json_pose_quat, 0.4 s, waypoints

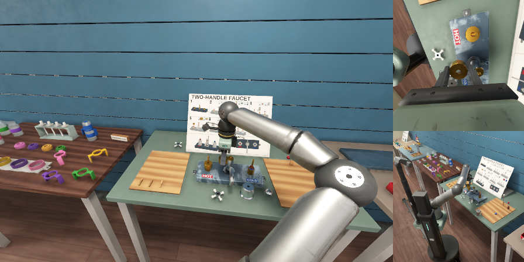R 353 -333 151, 0 1 -100, 63 -78 0, 42. Base. Camera 4 94 594, 68 -54 -49, -62 -79 0
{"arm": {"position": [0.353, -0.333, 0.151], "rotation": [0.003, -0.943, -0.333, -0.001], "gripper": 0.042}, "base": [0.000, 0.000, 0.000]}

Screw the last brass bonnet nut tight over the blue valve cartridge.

{"arm": {"position": [0.313, -0.421, 0.176], "rotation": [0.003, -0.832, -0.554, -0.003], "gripper": 0.032}}
